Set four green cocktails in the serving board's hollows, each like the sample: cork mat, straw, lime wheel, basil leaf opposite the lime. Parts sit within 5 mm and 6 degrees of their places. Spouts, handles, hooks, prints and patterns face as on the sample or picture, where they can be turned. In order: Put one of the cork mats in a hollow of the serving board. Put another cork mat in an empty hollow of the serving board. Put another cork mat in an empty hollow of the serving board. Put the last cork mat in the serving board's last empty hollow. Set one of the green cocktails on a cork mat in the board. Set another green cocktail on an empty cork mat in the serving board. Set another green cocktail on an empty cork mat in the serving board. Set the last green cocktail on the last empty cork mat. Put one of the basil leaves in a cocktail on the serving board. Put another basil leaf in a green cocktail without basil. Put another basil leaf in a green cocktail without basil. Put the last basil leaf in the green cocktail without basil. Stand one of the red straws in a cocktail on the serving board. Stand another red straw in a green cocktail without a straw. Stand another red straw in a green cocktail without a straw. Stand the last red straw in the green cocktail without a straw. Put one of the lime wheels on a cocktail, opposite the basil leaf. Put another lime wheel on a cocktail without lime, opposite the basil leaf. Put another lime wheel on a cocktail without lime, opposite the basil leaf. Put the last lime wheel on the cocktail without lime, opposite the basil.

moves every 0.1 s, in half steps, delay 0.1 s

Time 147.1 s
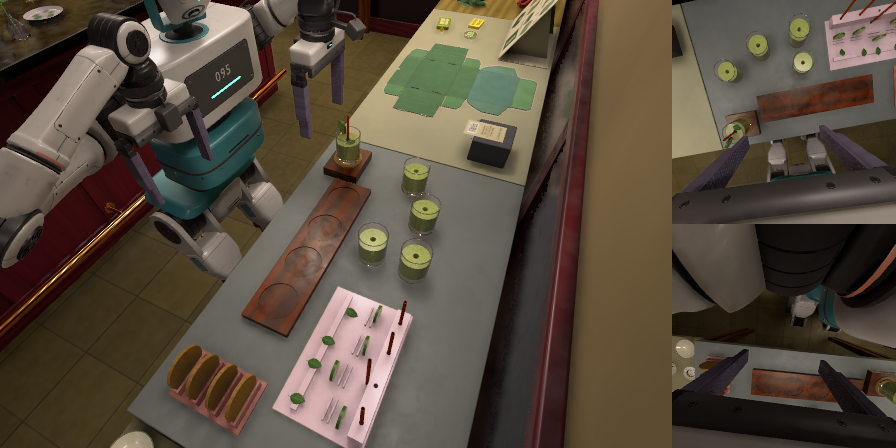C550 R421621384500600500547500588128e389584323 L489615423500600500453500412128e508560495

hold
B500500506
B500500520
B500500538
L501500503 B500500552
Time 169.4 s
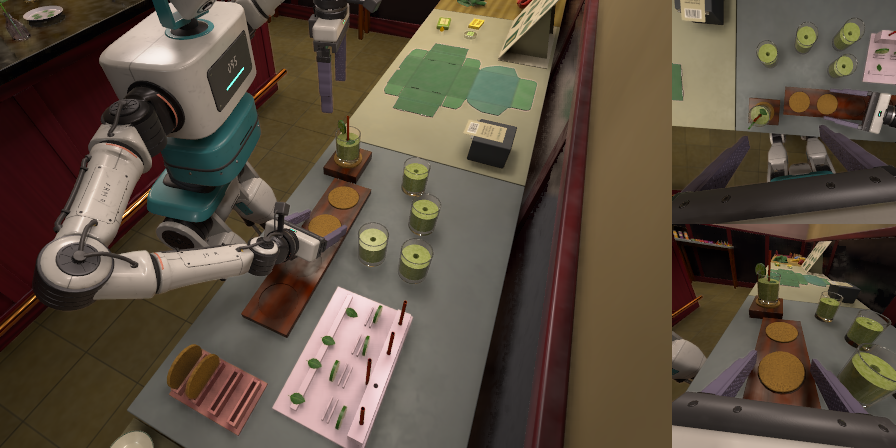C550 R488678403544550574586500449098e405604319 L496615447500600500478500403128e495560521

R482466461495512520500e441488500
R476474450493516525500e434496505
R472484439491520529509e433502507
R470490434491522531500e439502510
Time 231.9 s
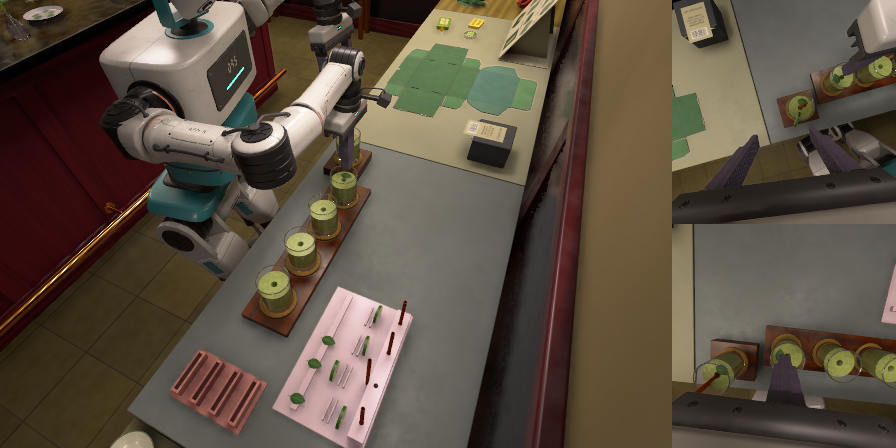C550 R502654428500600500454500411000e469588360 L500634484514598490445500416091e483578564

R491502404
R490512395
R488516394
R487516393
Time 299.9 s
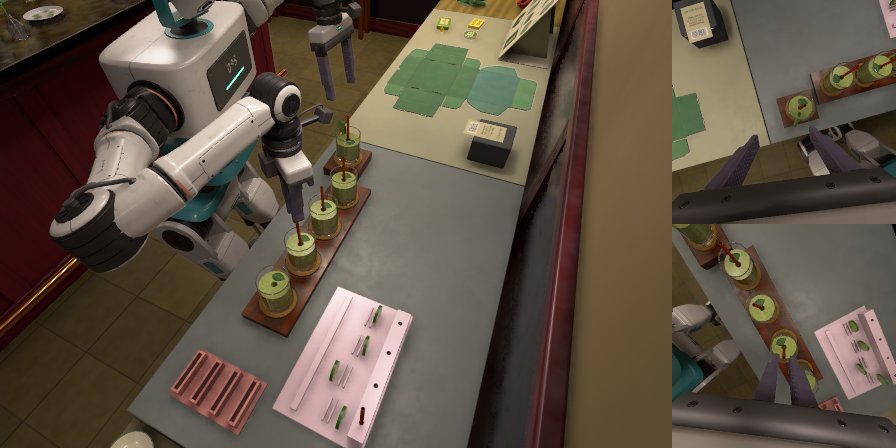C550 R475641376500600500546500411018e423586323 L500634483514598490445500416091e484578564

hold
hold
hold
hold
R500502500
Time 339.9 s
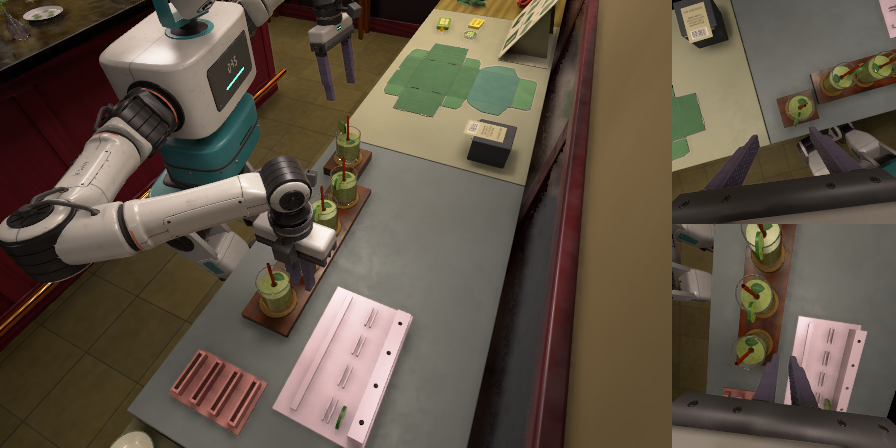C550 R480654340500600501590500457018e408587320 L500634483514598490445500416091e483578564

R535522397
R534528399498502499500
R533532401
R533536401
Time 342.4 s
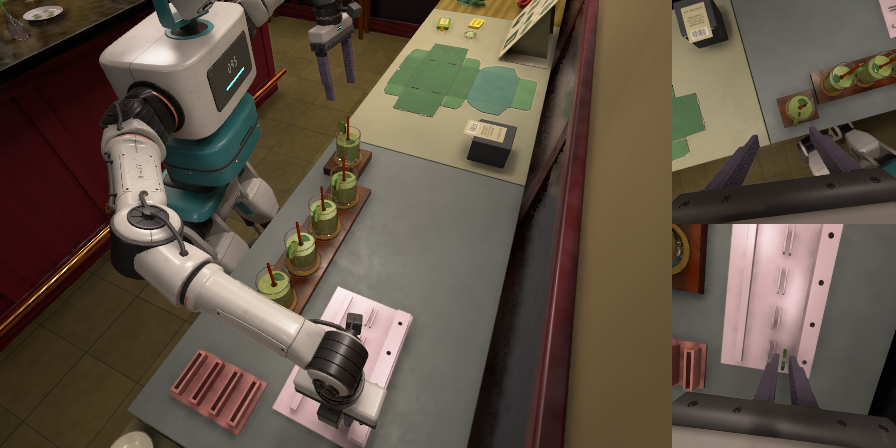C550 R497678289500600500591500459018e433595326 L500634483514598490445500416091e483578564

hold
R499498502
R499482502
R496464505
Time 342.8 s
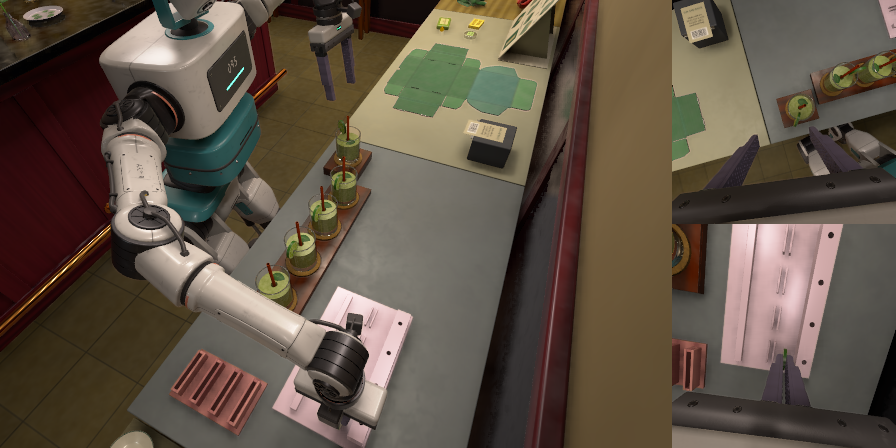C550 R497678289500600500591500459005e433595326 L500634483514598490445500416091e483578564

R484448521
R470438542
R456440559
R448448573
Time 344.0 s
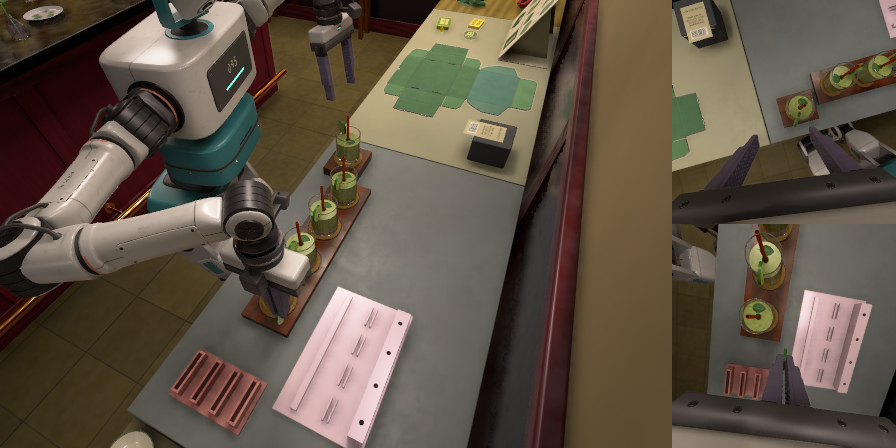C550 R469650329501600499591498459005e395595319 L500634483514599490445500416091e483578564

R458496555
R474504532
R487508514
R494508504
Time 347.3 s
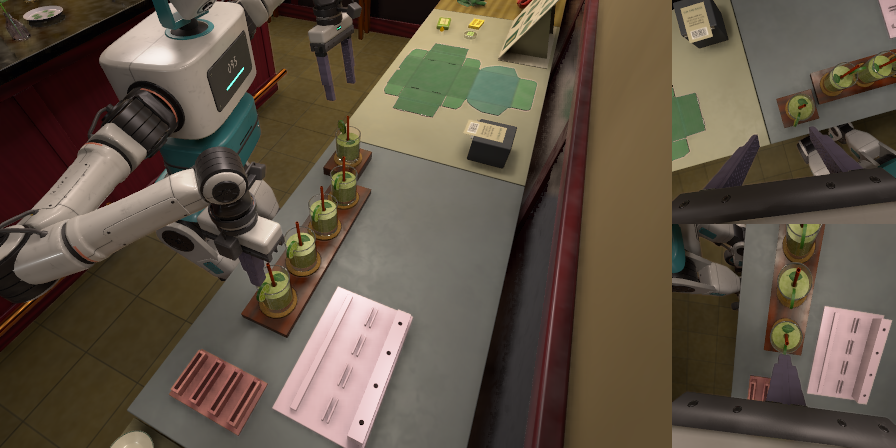C550 R458649342500600500590500457000e389599320 L500634483514598490445500416091e483578564

R500502500
R502516501
R502530501
R500532500
R498524499
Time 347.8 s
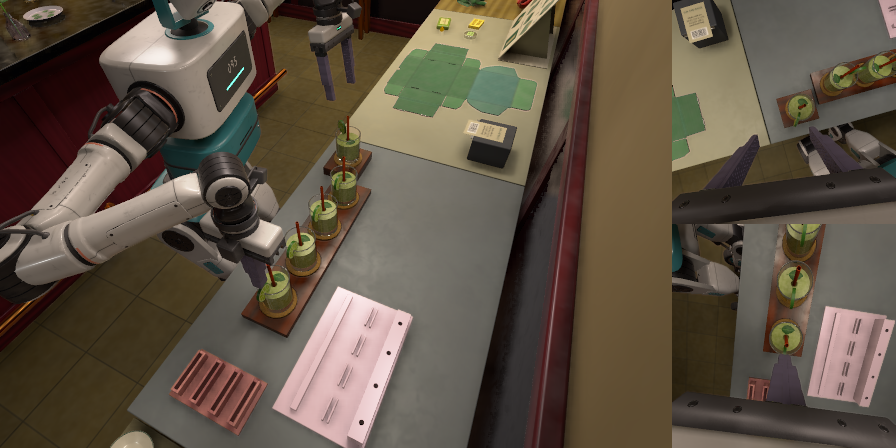C550 R459652342500600500590500457000e389600320 L500634483514598490445500416091e483578564

R498514499
hold
R500490500
R499472497
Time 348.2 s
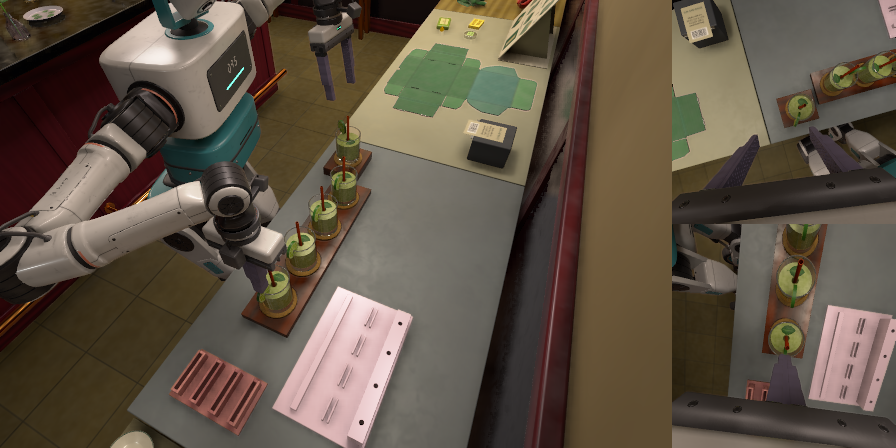C550 R459655342500600500590500457000e388600320 L500634484514598490445500416091e483578564

R496448485
R489434471
R480432452
R475440438500500500540
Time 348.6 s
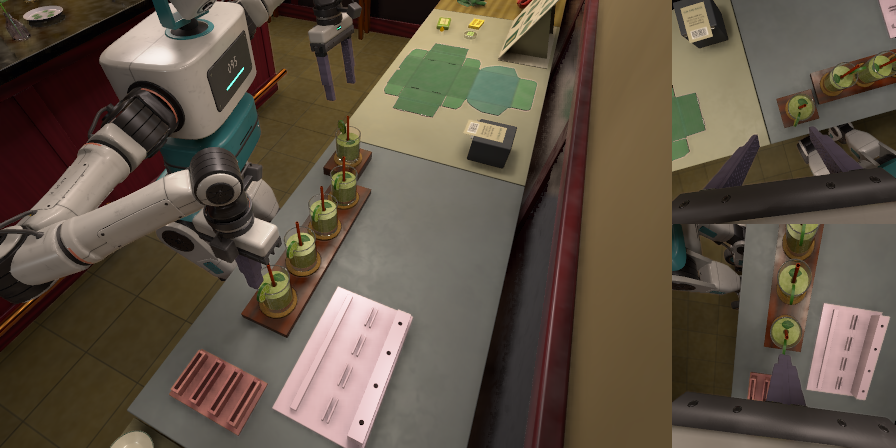C550 R458647340500600500590500457000e388600320 L500634484514598490445500416091e483578564

R482460452500500500540
R490482474499500502540
R494492484499500502540
R496494485497500501540
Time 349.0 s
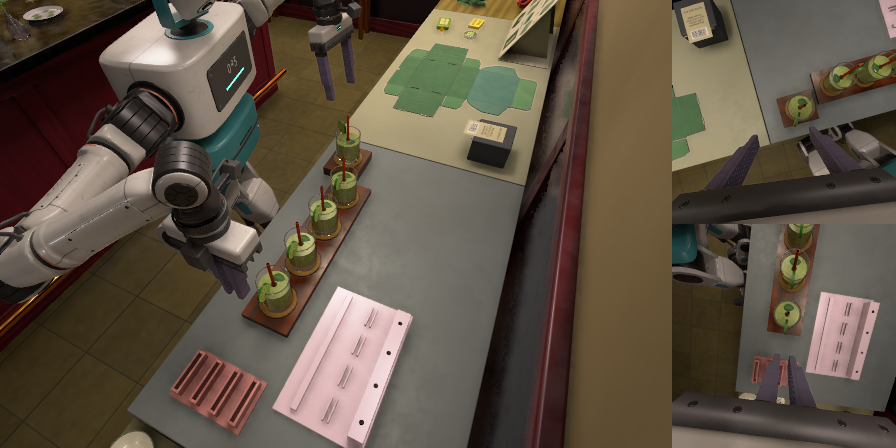C550 R453636329500600501590500457025e386601321 L500634483514598490445500416091e483578564

R496492485498500499526
R496492485e493490501 Le498500499
R493492486e492488503
R494492484e493488501
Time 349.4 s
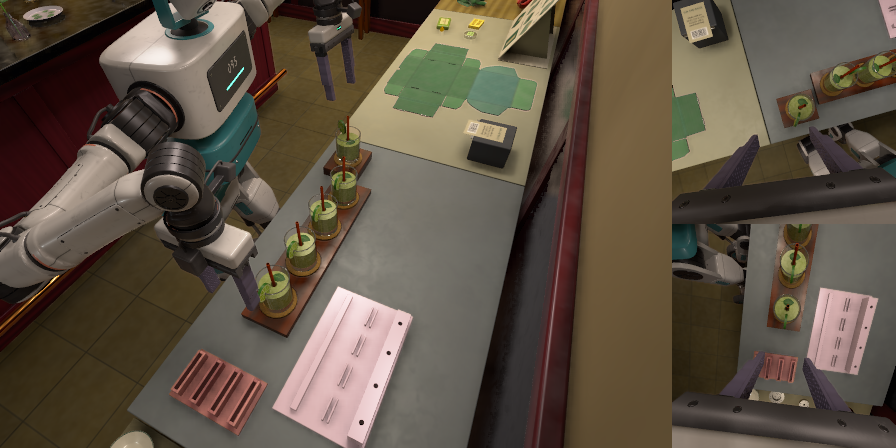C550 R453634326501600500590499457070e385600321 L500634483514598490445500416091e483578564

R496492485e497494501
R496492485e500498500
R491490481e492486503 Le498500499
R490486474e488478503 Le498500499
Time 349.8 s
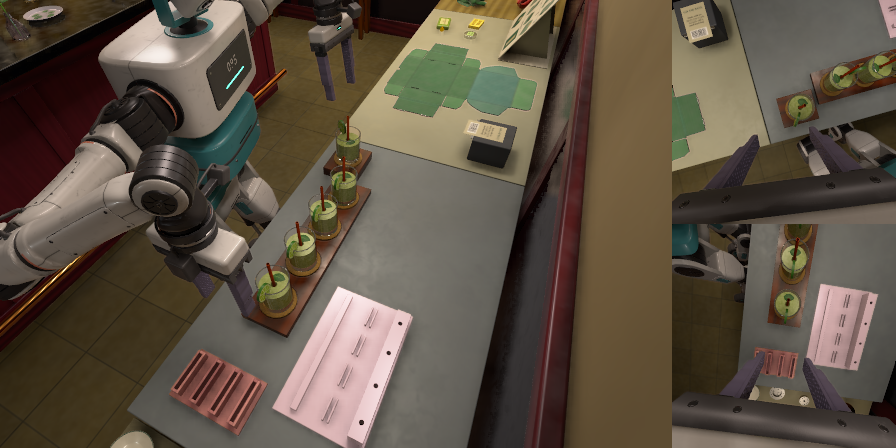C550 R451633323500600500590500457070e384599321 L500634483514598490445500416091e484577564

R491488476e489480506
hold
hold
hold
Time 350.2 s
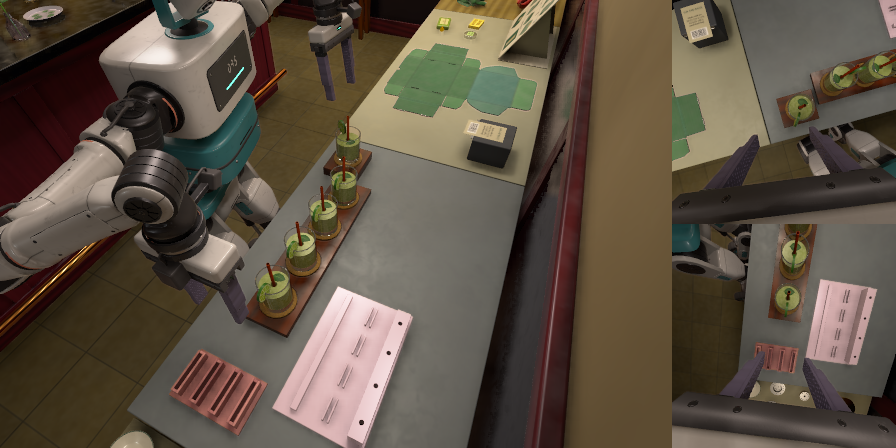C550 R450631319500600500590500457070e382596322 L500634483514598490445500416091e483577564

hold
hold
hold
hold
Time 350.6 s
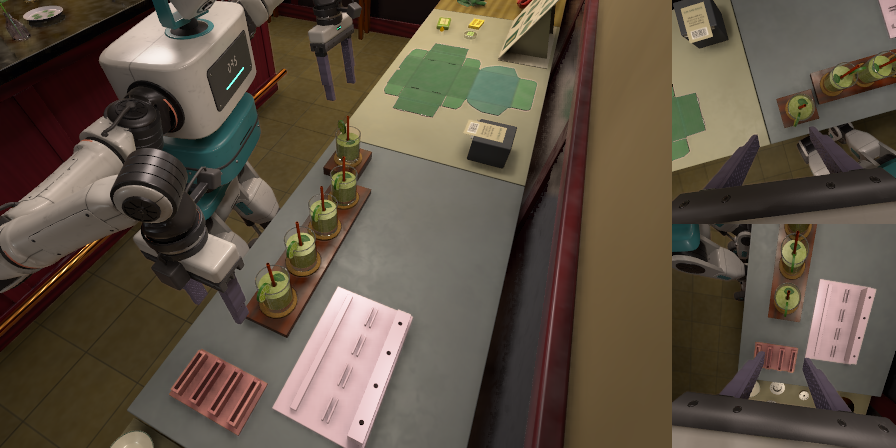C550 R450631319500600500590499457070e382596322 L500634483514598490445500416091e483577564

hold
hold
hold
hold
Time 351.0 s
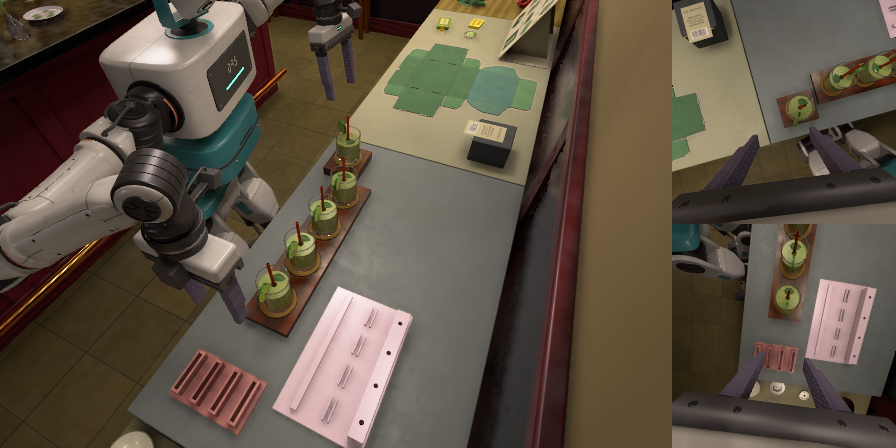C550 R450631319500600500590500457070e382596322 L500634483514598490445500416091e483577564

done
